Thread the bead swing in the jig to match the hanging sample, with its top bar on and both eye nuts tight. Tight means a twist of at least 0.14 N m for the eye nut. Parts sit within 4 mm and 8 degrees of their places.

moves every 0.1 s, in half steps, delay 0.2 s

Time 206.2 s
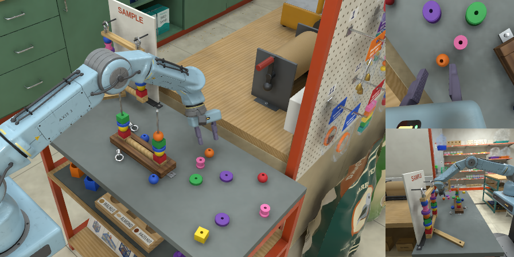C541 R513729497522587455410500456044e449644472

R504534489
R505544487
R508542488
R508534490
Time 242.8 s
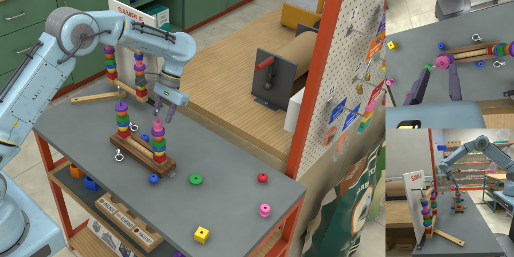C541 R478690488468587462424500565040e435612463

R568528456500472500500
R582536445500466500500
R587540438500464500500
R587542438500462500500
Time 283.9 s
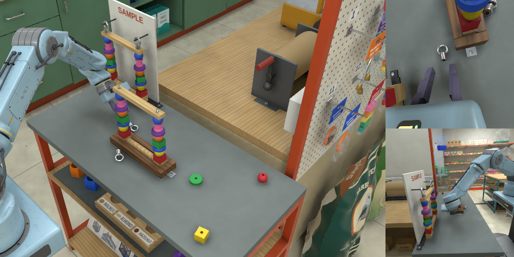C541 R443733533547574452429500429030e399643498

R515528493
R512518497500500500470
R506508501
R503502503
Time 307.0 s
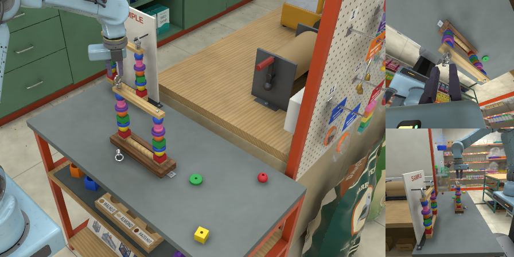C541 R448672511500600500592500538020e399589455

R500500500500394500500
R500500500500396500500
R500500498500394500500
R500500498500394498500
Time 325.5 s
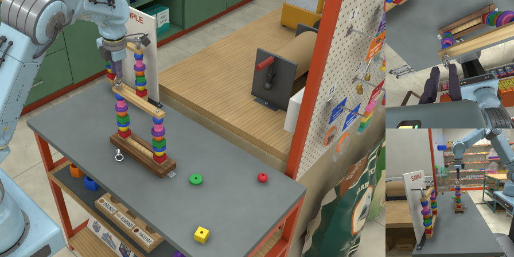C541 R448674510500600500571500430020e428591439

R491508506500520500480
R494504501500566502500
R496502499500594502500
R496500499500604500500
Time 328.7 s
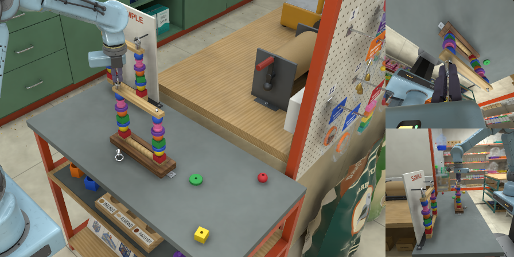C541 R447679512500600500600500506005e392593463

R500500498500550500500
R498500498500540500500
R498500500500528500500
hold
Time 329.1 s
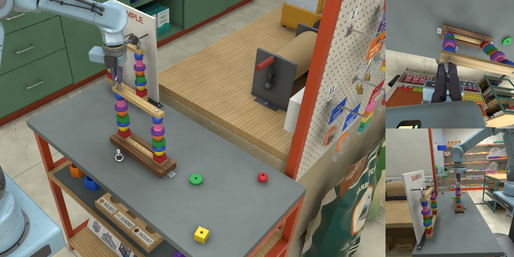C541 R447679512500600500594500465005e389594465

R500500500
R500500500500504500500
hold
R498500500500504500519
hold
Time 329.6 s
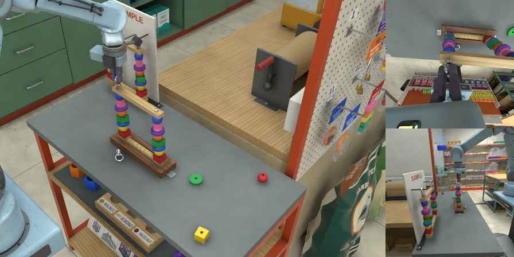C541 R447678512500600500591500458006e389594465

hold
hold
hold
hold
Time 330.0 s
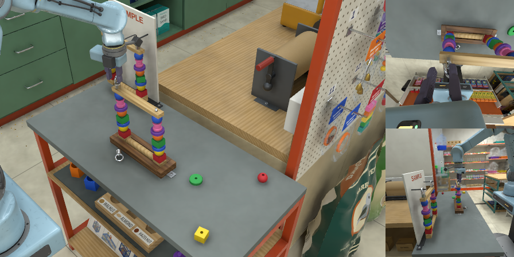C541 R447678512500600500590500457026e389595465

R504488499500492500500
R507464496500478500500
R509458494500452500500
R505474497500424500500
R502492500500408500500
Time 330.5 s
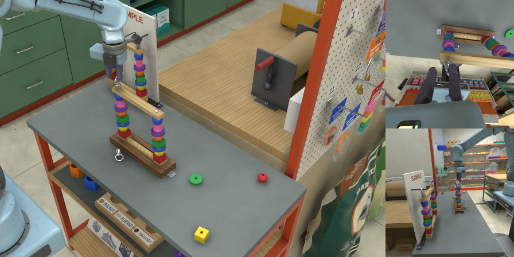C541 R448674511500600500595500468026e390592462

R500496500500402500500
R500496500500402500500
R502496502500400498500
R502496500500400498500
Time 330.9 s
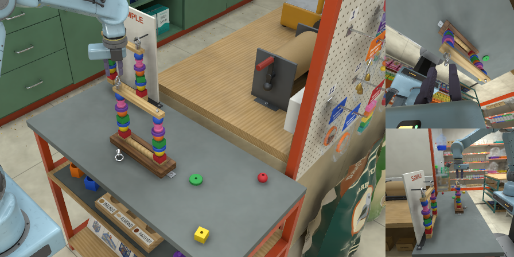C541 R448671511500600500594500535026e396589457

R500496498500402500500
R500496500498400500500
R500496502498400500500
R498496500500402500500
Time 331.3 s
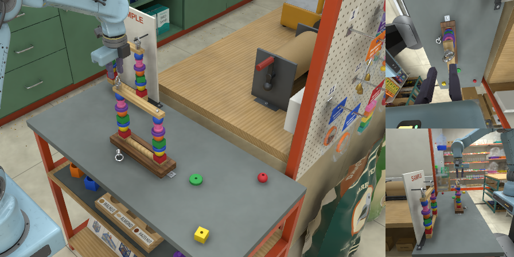C541 R449671511500600500544500590026e401588453

R500496500500400500500
R500496500500424500500
R500498500500464500500
hold
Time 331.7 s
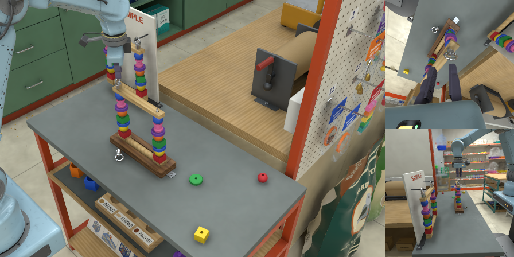C541 R449670511500600500473500596026e405587450

R500500500500500500500
hold
R497494497500498500500
R496478491500496500500
R488476476500490500500
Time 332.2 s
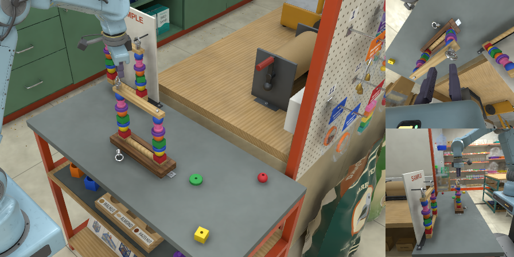C541 R449669511500600500464500593026e405587449

R480488457500482500500
R474504446500478500515
R476518448500476500500
R480544455500474498500
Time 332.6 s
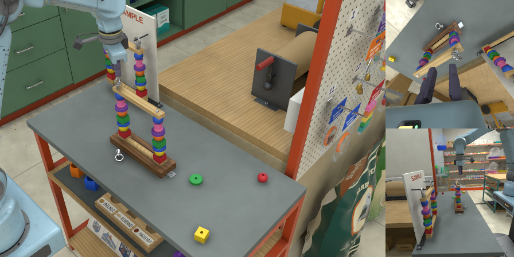C541 R445666504500600500455500589026e402582442

R484574465502470498500
R486594472502466498500
R491602477502464498500
R492606483502462498500
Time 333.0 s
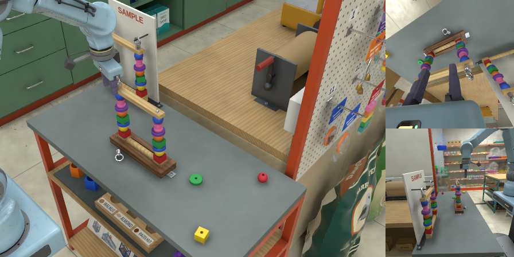C541 R441678495501600501437500578041e402582440

R493606489502462498500
R495604497502462500500
R498604498502464500500
R498600500502464500500
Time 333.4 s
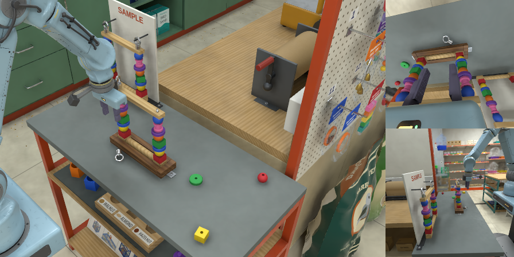C541 R439701492502600503418500557041e411588449

R498596502502464498500
R500582502500470500500
R502564502500478500500
R502542502500486500500
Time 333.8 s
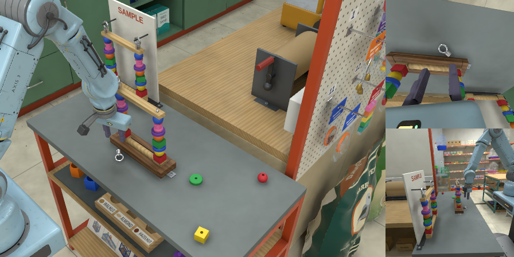C541 R439725492501600504405500530041e421600460

R500522500
R500508500500498500500
hold
hold
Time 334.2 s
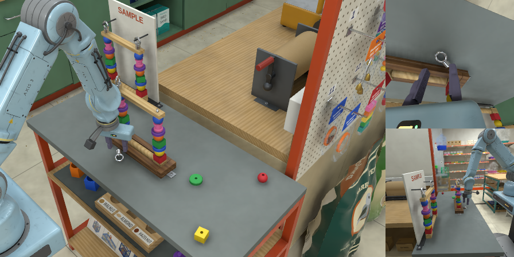C541 R439731492500600504403500524041e424604463

R500500500
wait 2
R502516502
R504534501498498498500
R502544502
R500542502500498500500
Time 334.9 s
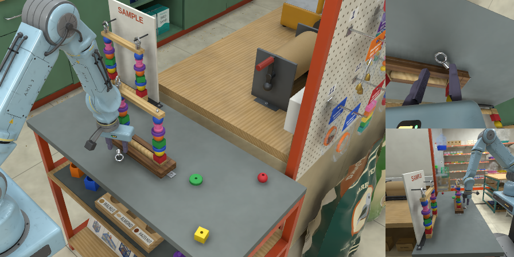C541 R440734493501600503403500523041e425607465

R504532499
R506520499500500500460
R504510499
R504502499
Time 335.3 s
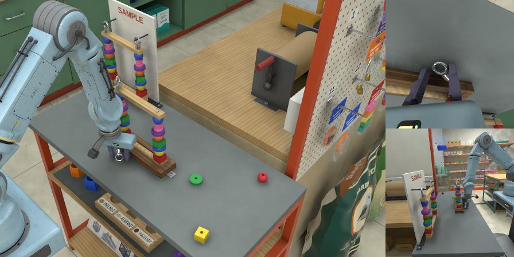C541 R441741493501600503403500523040e428613469

hold
R502502500
hold
hold
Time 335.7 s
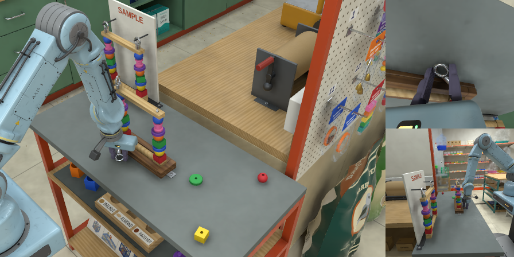C541 R441741493501600503403500523030e428613469

hold
hold
R501480496
R506458489502502500500
R516444470500512500500
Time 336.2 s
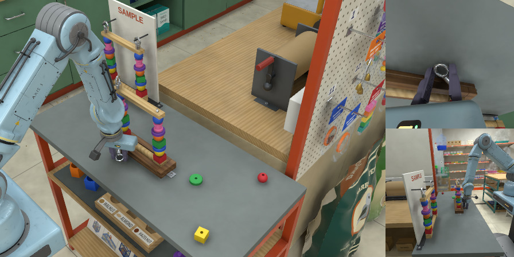C541 R441740492501600503403500523029e428611468

R526446449498522500500
R540456430498528500500
R552470419500530500500
R564480420502532500500
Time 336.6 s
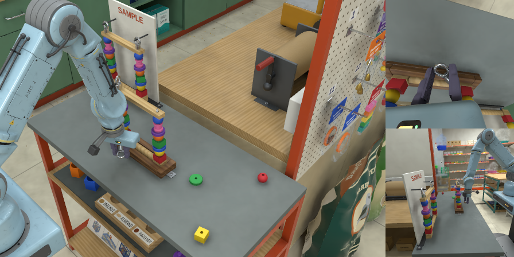C541 R447729482501600502407501536029e428602457

R572486429502532500500
R581490441503534497500
R584494455503536497500
R583498469503536497500
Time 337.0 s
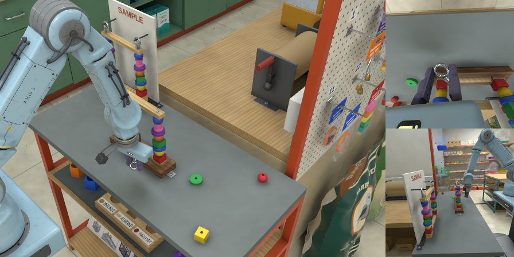C541 R462726467503600504418500558029e437599444

R582500482503536497500
R585500493502536498500
R590500500500536498500
R596502509500536500500
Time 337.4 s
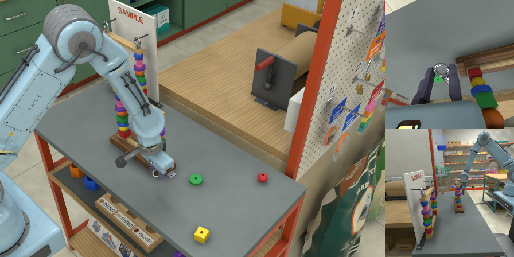C541 R480725462506600505437500578029e444603440

R600502517498536502500
R600504525498532502500
R598506534498532502500
R592512545498532502500
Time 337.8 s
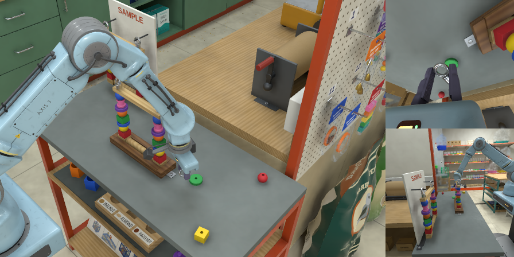C541 R502726466505600502460500592029e451612444

R582518557500530502500
R570530564500530502500
R557542563500532500500
R539552549500528500500
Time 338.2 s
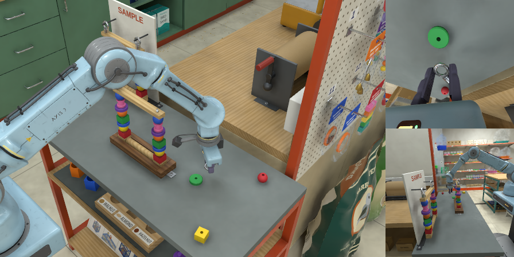C541 R520730477503600500483500598029e458629453

R523552528502522500500
R510538510
R503524503500502498500
R500510502
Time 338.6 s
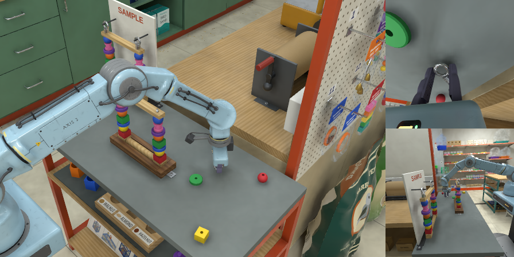C541 R526740484503600500498500600029e462644458

R500502500500500500500
R500500500
hold
R500500500500500500511
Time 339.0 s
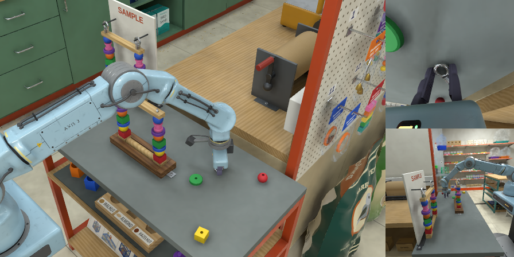C541 R526742484503600500498500600029e462645458

hold
hold
hold
hold
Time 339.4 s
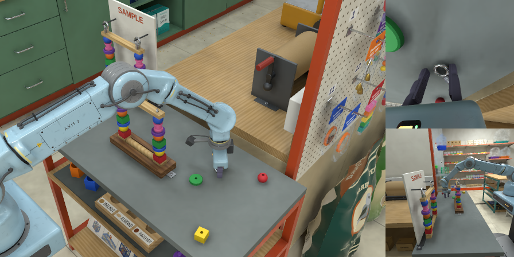C541 R526742484503600500498500600040e462645458

hold
R501488504
R500476508500496498500
R500474508501484494500
R501480504500472492489
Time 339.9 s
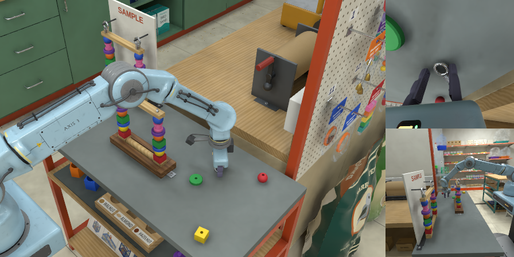C541 R526739485504600500497500600040e461643458

R502484500500468492500
R502486502502468491500
R502484502504468491500
R502484502504466491500
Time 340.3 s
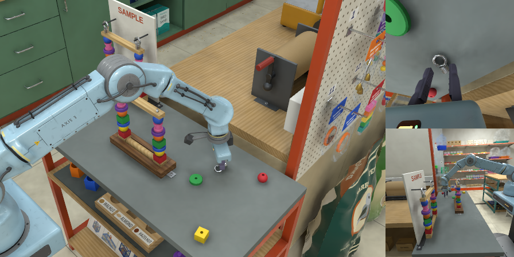C541 R526735486510599503475500597029e460638456

R502484500502466489500
R500486502502468491500
R500486502504468491500
R502486500507470492500
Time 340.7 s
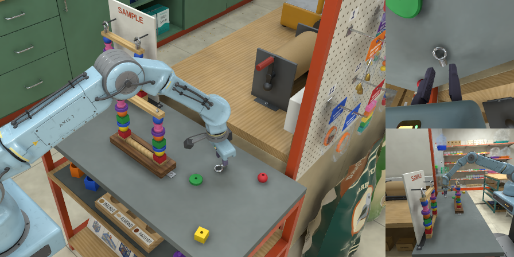C541 R526732486516598508452500588029e460633452

R500490502505478495500
R502494502502490498500
hold
R502500498500500500500
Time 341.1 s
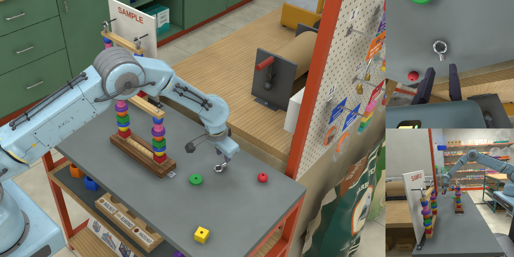C541 R527730487518597514438500578029e461630448

hold
R500500500
hold
hold
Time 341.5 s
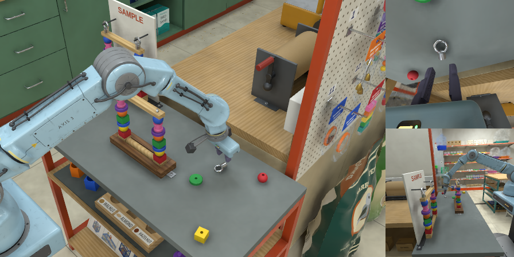C541 R527730486518597514438500578029e461630448

hold
R502516502500506500500
R503532503500510500500
R505544505500508500500
R507542503500506500500
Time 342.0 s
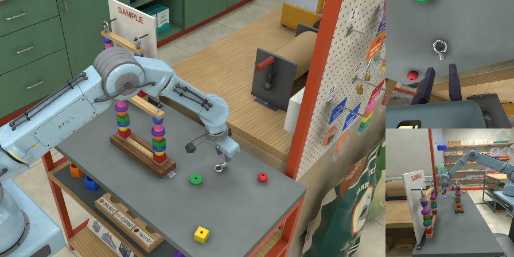C541 R527732486518597513440500580029e462632449

R506534499
R505520497500500500470
R505506497
R503502497
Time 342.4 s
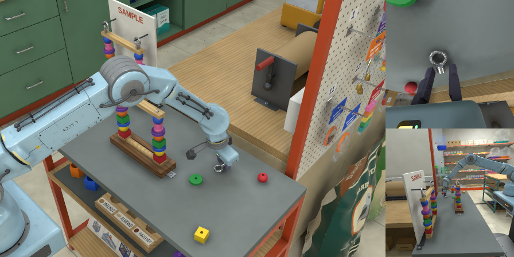C541 R528740487518597513443500582029e464638451

hold
hold
R498478498
R496456499498502502500
